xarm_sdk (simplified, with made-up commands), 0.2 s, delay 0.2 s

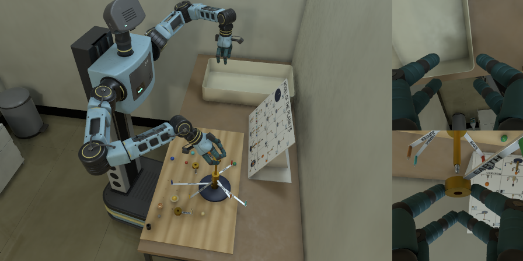R 551 -226 225, 63 23 -74, -34 94 0, 26, tips 19 -20 130, 19 22 131, -19 6 126, -19 -6 126. L 387 371 272, 0 0 -100, 0 -100 0, 43, tips 19 30 131, 19 -29 131, -19 -29 131, -19 29 131. Base. Camera 738 -1008 1175, -24 66 -71, 94 34 0
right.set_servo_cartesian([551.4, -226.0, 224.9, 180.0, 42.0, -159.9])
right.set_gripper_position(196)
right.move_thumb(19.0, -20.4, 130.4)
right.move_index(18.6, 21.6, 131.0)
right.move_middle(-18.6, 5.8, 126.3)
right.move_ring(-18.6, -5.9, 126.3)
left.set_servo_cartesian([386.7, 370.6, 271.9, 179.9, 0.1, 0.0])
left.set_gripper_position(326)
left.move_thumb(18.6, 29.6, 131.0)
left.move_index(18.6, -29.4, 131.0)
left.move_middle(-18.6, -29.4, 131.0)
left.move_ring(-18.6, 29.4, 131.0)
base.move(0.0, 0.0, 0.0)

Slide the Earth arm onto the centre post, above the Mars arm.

right.set_servo_cartesian([548.9, -227.4, 206.1, 179.9, 42.0, -160.0])
right.set_gripper_position(84)
right.move_thumb(18.9, -3.8, 124.6)
right.move_index(18.6, -4.2, 120.1)
right.move_middle(-18.6, -2.2, 122.5)
right.move_ring(-18.6, 2.1, 122.5)
left.set_servo_cartesian([386.8, 370.6, 271.8, 180.0, 0.1, 0.0])
left.set_gripper_position(327)
left.move_thumb(18.6, 29.5, 131.3)
left.move_index(18.6, -29.4, 131.5)
left.move_middle(-18.6, -29.4, 131.5)
left.move_ring(-18.6, 29.4, 131.5)
base.move(0.0, -0.1, 0.0)
